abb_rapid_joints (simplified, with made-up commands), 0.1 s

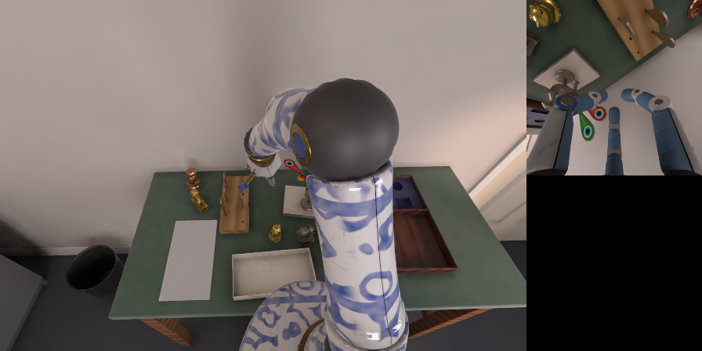R joints -27 22 -7 117 -32 19 29, 548 126 219, 45 -6 -89, 84 36 40, 24, tips 0 -20 146, 18 10 147, -17 10 147. Torso joints 585. Base. Head -2 50. Camera 17 149 826, 64 -2 -76, -3 -100 0
MoveAbsJ [-26.6,22.4,-6.8,117.0,-32.0,19.2,28.6], v10, fine, tool0;
g_MoveTo 24.3;
Set_thumb [0.0,-19.8,146.1];
Set_index [17.9,10.4,147.0];
Set_middle [-17.2,10.2,146.5];
Set_torso [585.3];
Set_base [0.0,0.0,0.0];
Set_head [-1.6,49.9];

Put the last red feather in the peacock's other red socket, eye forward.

MoveAbsJ [-31.9,26.2,-9.8,113.5,-27.2,15.1,43.2], v300, fine, tool0;
g_MoveTo 24.2;
Set_thumb [0.0,-19.7,146.1];
Set_index [18.6,10.3,146.2];
Set_middle [-17.0,10.2,146.6];
